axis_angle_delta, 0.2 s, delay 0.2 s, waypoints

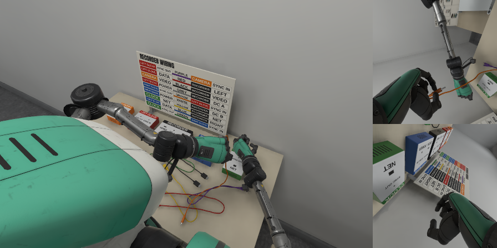R 654 -135 188, 98 -12 -17, 12 99 1, 11, tips 18 29 106, 18 66 108, 6 44 74, -10 40 66, -21 39 60. L 415 -88 373, 86 2 -51, -2 100 1, 0, tips 19 -35 107, 21 -55 108, 7 -45 63, -10 -43 56, -22 -42 50. Base. Camera -21 -220 917, 61 37 -70, 51 -86 -1

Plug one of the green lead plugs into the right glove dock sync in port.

right position: 0.1 0.1 -0.1; gripper: 1.1; thumb: 0.0 -0.1 0.0; index: 0.0 0.0 0.0; middle: 0.0 0.0 0.0; ring: 0.0 0.0 0.0; little: -0.1 -0.1 0.0
left position: 0.9 0.5 8.0; rotation: 0.03 -1.00 0.00 19.4; thumb: 0.1 -1.1 -0.7; index: 0.0 1.0 -0.6; middle: 0.0 0.0 0.0; ring: 0.0 0.0 0.0; little: 0.0 0.0 0.0
base: 0.0 0.0 0.0
